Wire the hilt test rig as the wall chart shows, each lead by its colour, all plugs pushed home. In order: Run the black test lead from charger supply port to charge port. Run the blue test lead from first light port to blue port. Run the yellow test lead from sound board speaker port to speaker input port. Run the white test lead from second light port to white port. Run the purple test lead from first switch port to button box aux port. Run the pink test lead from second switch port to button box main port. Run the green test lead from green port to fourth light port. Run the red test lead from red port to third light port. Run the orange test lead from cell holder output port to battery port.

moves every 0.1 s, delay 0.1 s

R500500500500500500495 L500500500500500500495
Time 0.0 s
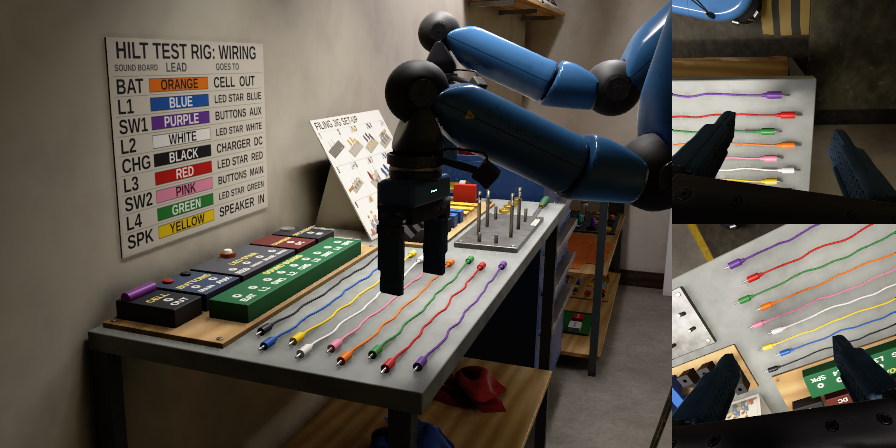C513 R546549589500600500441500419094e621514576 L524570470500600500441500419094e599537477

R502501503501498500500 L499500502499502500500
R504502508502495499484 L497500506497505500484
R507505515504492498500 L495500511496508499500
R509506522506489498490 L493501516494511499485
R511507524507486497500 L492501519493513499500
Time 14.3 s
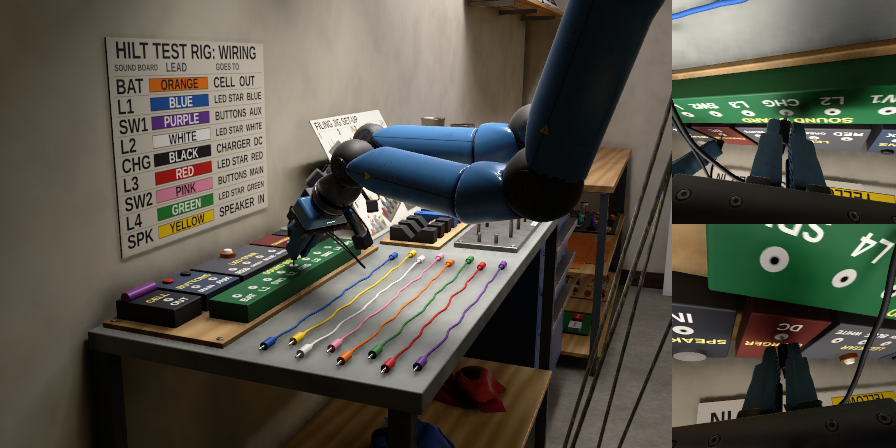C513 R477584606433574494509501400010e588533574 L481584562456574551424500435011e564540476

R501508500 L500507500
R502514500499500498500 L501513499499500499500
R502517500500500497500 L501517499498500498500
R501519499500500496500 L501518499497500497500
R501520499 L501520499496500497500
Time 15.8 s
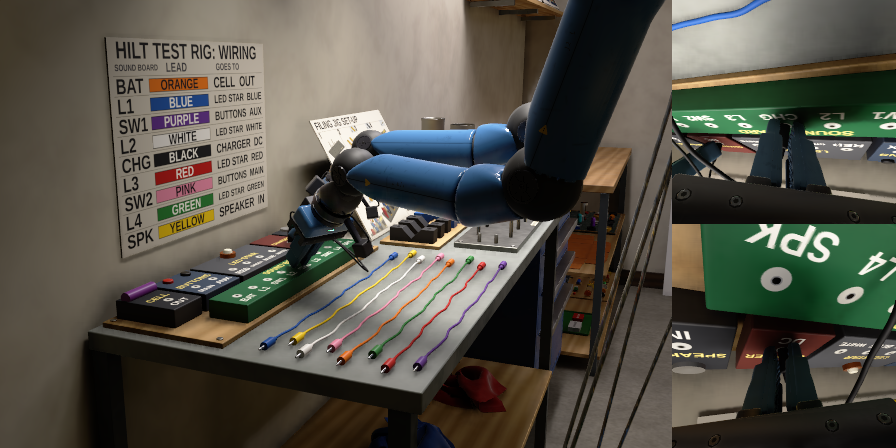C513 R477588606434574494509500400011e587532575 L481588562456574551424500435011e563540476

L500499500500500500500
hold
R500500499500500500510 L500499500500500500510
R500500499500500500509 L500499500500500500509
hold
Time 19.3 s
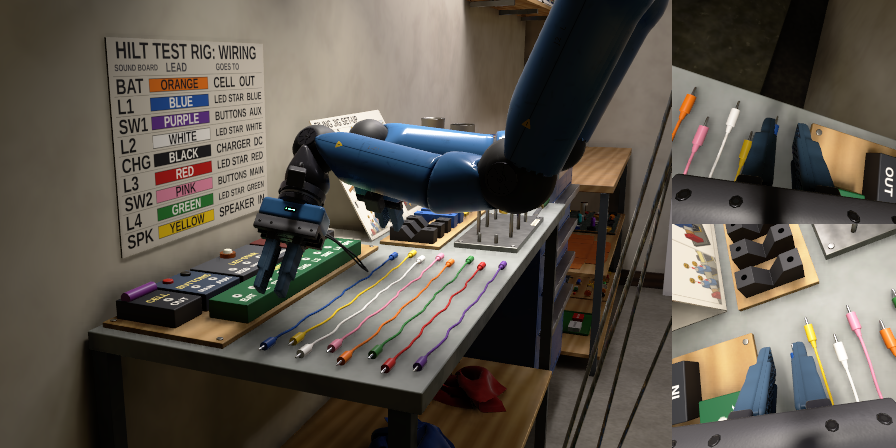C513 R528584607525576560587510451020e593537561 L476582492471576442406489533020e556537477

R502520499506495489500 L500523497488506497500
R501515499504496492500 L501517499492505497500
R500507499 L501509500496503499500
R501501499500499499500
hold
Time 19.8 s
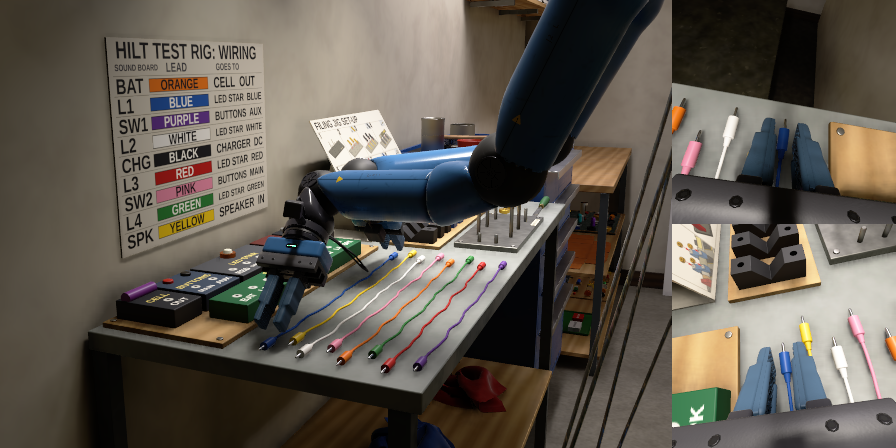C513 R528592606531567567591500458020e588535559 L476592491469567432409500542020e554536481

hold
R499508501 L499508501
R498516501 L497515502
R498514501 L498513501
R499508500 L499508500
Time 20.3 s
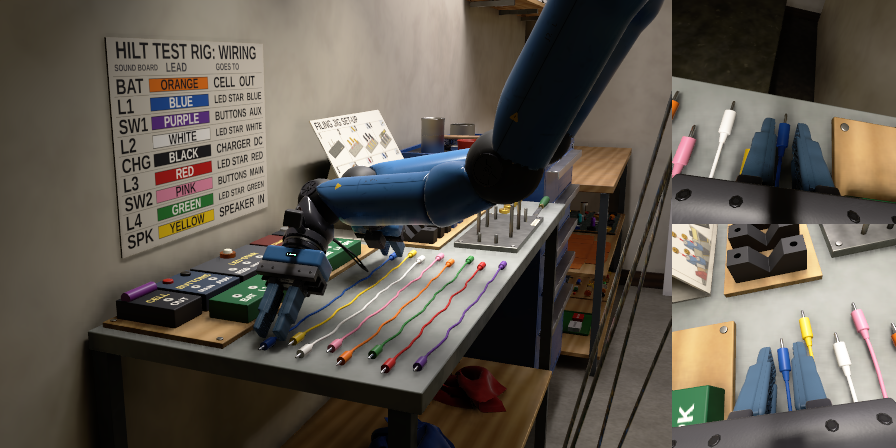C513 R528596607531567568591500458020e586534559 L475596492469567433409500542020e553535482

R500504500 L500504500
L501501500
hold
R500501500499500500480 L500501500500500499480
hold
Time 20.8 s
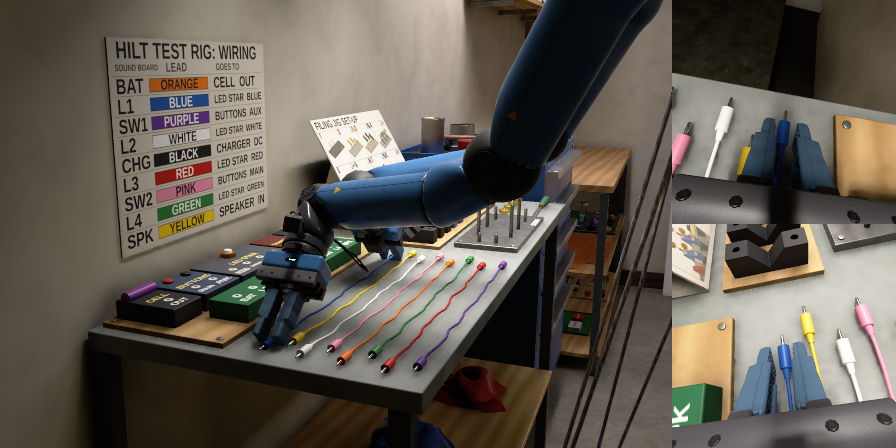C513 R528597607531567568591500458020e585533560 L475597492469567433409500542020e552535482

hold
R501501500500500500500
hold
hold
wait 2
R500493500497502503500 L500495500504498501500
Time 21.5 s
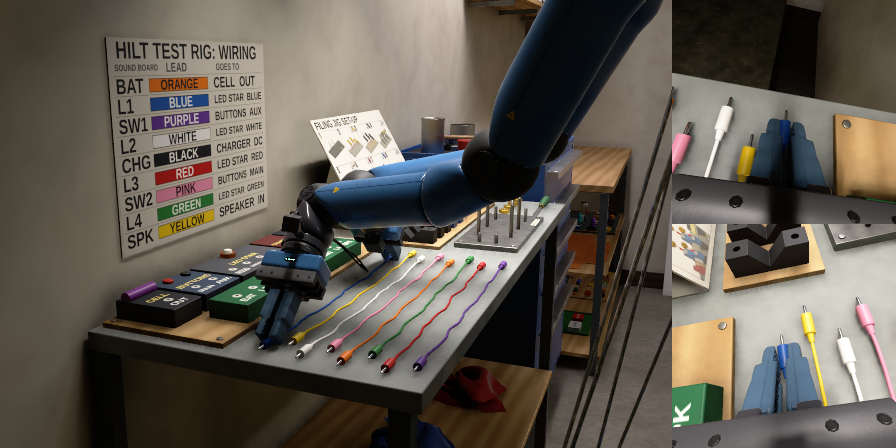C513 R528597607531567567591500458011e585533560 L475597492469567433409500542011e552535482

R499485500495504507500 L500488500509495501500
R498475500493506510500 L499480500513493501500
R496468499492508512500 L499474501515493501500
R492464497491509513500 L499470502515492501500
R487463496491508513500 L498468504515492501500
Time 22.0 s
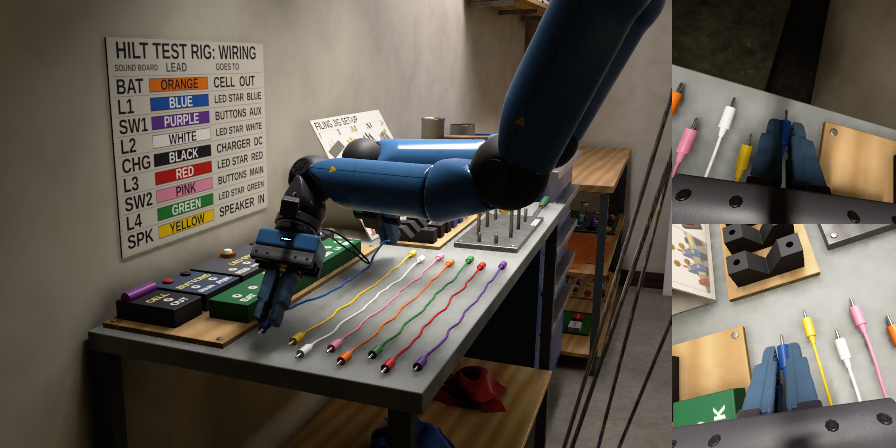C513 R526587607526578557586508450011e590536561 L475589492473578444406491532011e554537478

R483464494491508513500 L497469506515492501500
R479467492491508513500 L496469508516492501500
R476471490491508513500 L496470510516492501500
R474474489491508512500 L497472512516492501500
R471478487491508513500 L497474516516492501500
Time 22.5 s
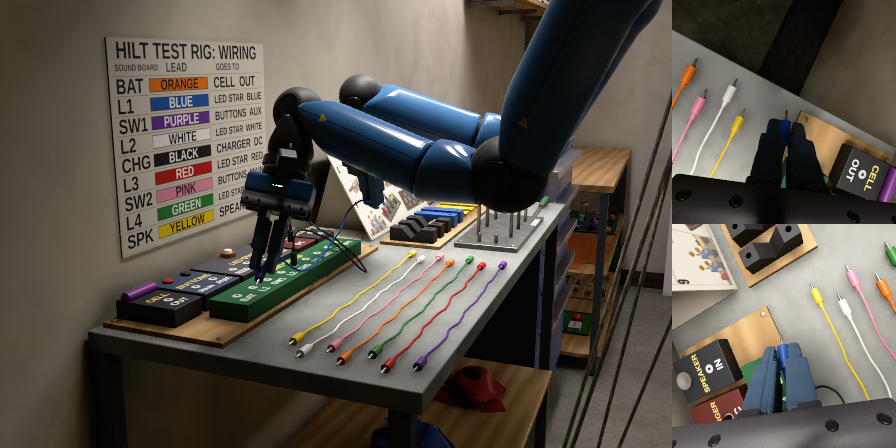C513 R516569602511592539574518435011e586533564 L473572496478592466403482513011e552537475

R470482486491508513500 L496476519516492501500
R469486486491508513500 L496480521515492501500
R468490486490508514500 L496484523515492501500
R468493486490508514500 L495489525516492501500
R468496485491508513500 L495493525517492501500
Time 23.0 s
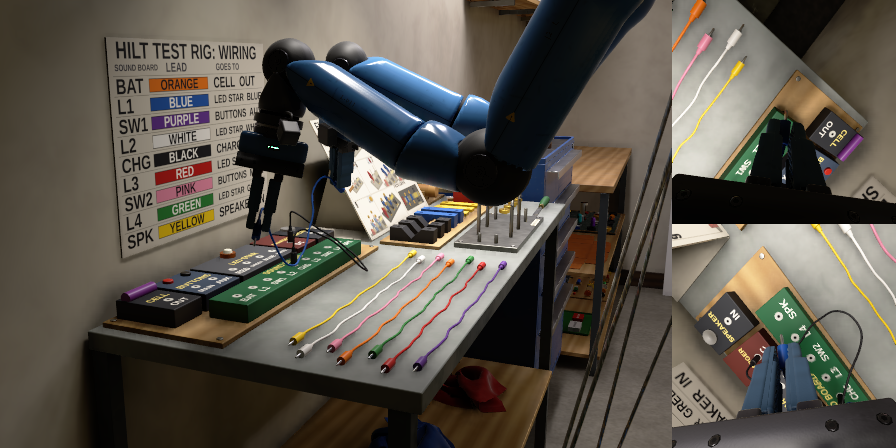C513 R499559595492597521557522421011e578528566 L471560507479597491403478492011e547535476

R468499485491508513500 L496499525517492502500
R469502485491508514500 L496503525516492502500
R470506485491508514500 L496508524516492501500
R470510486491507514500 L497513522516492501500
R471513487491507514500 L497517519516492502500
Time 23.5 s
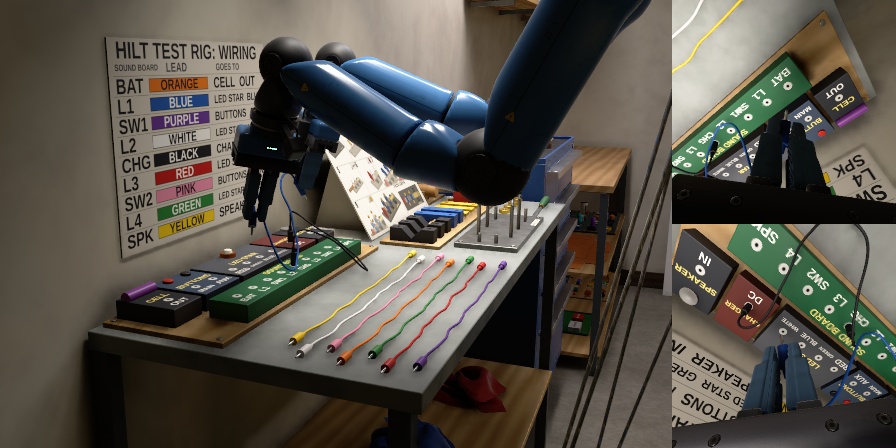C513 R482560586471595507539518410011e574526566 L468560521475595518406481470011e548535476

R473517487491508514500 L497520516517492502500
R477522488491508514500 L498524512517492502500
R480525490491508514500 L499525509516492502500
R485525493491508514500 L500524505516493502500
R491525496492508514500 L500522502516493502500
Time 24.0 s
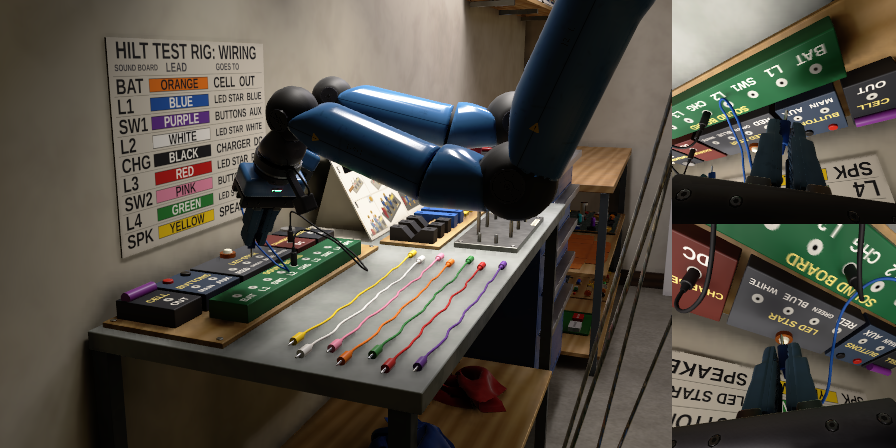C513 R467570579448585497521509403011e576527566 L466572529468585542413491451011e555539470

R496523499493507511500 L500519500513493501500
R499519500495504508500 L501515499509495501500
R500514500498502504500 L501511499
R501510500 L500507499
hold
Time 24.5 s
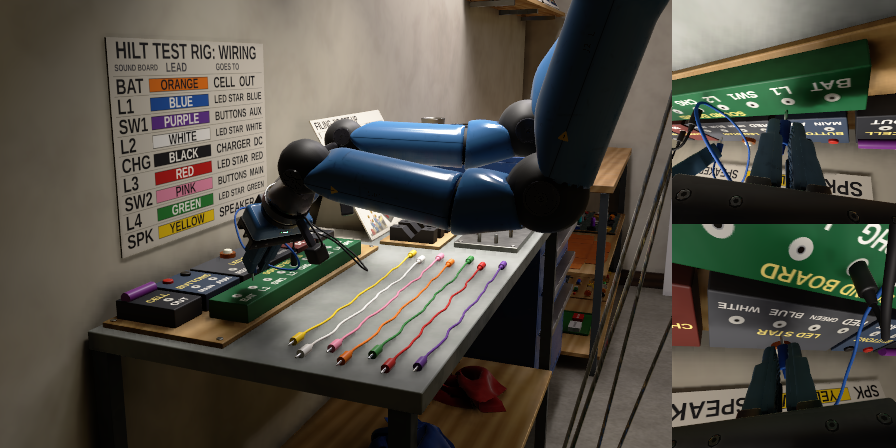C513 R464581578433574494510500400011e582531565 L466581530461574555419500442011e562541466

R500501499500500500500 L500501500
hold
R501500500
hold
R501502501 L501501500
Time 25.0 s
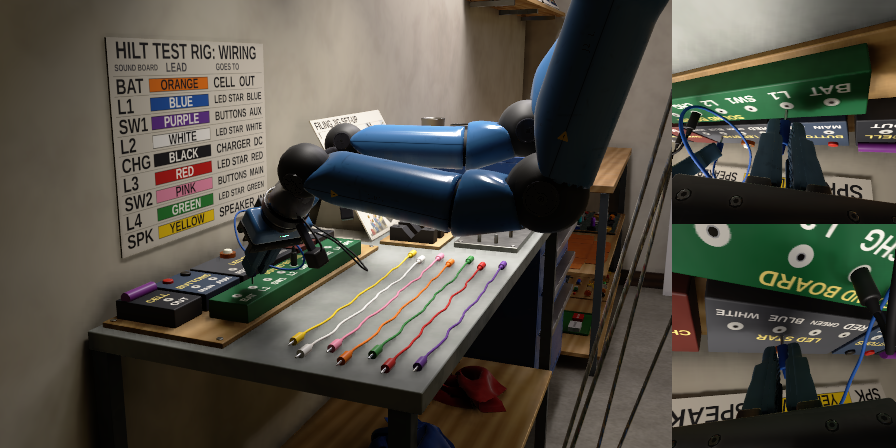C513 R464582578433574494509500400011e582531565 L466582530461574555418500442011e562541466

R500504501 L501503500
R500505500 L501505500
R500505500 L500506500
hold
R501502500
